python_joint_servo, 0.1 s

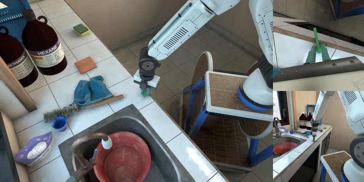R joints 83 31 115 0 34 -69, 298 -559 812, 0 0 -100, 26 97 0, 19. Camera 866 -503 1555, -60 -11 -79, -19 98 1
arm.servo_j([1.454, 0.540, 2.004, 0.003, 0.597, -1.198])
arm.gripper.move(0.019)

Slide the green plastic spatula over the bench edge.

arm.servo_j([1.454, 0.544, 2.001, 0.003, 0.595, -1.195])
arm.gripper.move(0.030)
